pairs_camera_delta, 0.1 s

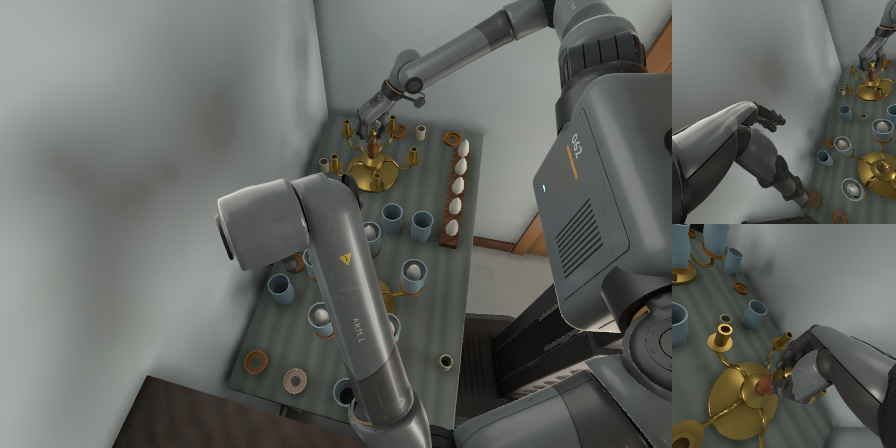R 112 -259 1127, 10 51 86, -96 29 -6, 17, tips 18 30 124, 25 61 125, 6 66 126, -13 42 57. L -99 18 577, 8 50 86, 55 69 -46, 96, tips 17 13 122, 29 -106 123, 6 -107 125, -13 -40 67. Base. Camera 1018, -8 -51 -86

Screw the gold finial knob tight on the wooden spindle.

R: position x=-1 y=-2 z=+1 rotation rx=+1.6 ry=+7.1 rz=+12.8 grip=-15 thumb thumb_x=+1 thumb_y=+10 thumb_z=-3 index index_x=-1 index_y=-5 index_z=-2 middle middle_x=+0 middle_y=-12 middle_z=-4 ring ring_x=+0 ring_y=+0 ring_z=+0 | L: position x=+0 y=-2 z=+1 rotation rx=-0.1 ry=+0.0 rz=+0.0 thumb thumb_x=+0 thumb_y=+0 thumb_z=+0 ring ring_x=+0 ring_y=+0 ring_z=+0 | base forward=+0 left=+0 turn_left=+0.0
